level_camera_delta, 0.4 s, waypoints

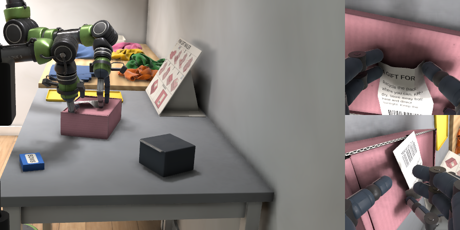R -286 391 1449, 7 59 81, 5 -81 59, 24, tips 0 -21 146, 12 20 147, -12 20 147. L -214 408 1521, 3 100 0, 2 0 -100, 46, tips 0 32 145, 12 -31 146, -12 -31 147. Base. Camera 1284, 2 28 96, 100 -7 0

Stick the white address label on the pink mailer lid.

R505502509500500500501t500500500i500500500m500500500 L500505501502500500501t500501501i500499500m500500500 B500500500
